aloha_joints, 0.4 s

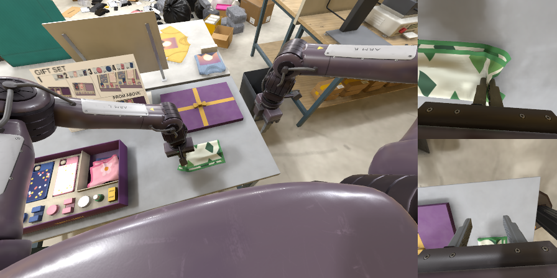R joints 108 63 -123 110 -72 2 44, 432 -312 160, -1 0 -100, -100 -2 1, 59. L joints 89 10 -124 91 -55 -2 -8, 424 26 32, 1 -1 -100, -2 100 -1, 4. Torso joints 814. Base. Head -14 60. Camera 121 -18 688, 48 -12 -87, -24 -97 0
[1.549, 0.176, -2.161, 1.588, -0.966, -0.040, -0.146, 0.04, 1.893, 1.094, -2.143, 1.917, -1.256, 0.043, 0.771, 0.53, 0.814, 0.000, 0.000, 0.000, -0.246, 1.048]

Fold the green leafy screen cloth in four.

[1.581, 0.146, -2.117, 1.600, -1.016, -0.012, -0.107, 0.06, 1.893, 1.094, -2.143, 1.916, -1.256, 0.043, 0.771, 0.53, 0.814, 0.000, 0.000, 0.000, -0.247, 1.048]
